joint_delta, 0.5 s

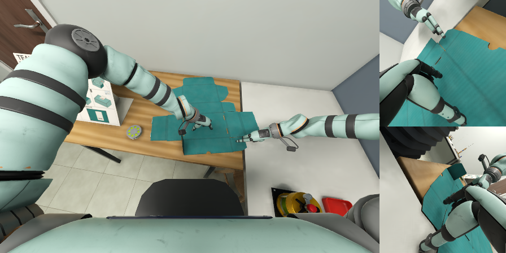R joints 72 82 -112 106 -16 35 33, 365 -271 20, 16 22 -96, -10 97 20, 54, tips 12 -6 104, 13 85 105, 5 37 62. L joints 106 22 -125 95 33 -5 66, 421 -64 37, 9 1 -100, -6 100 0, 55, tips 13 7 104, 13 -84 105, 5 -37 63. Torso joints 249. Base. Head 0 53. Camera 126 -2 578, 50 0 -87, 0 -100 0

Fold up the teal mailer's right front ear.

R497499502498502502497501t501499500i500501499m500500500 L498503501503499497499499t500500500i500499500m500500500 B500500500
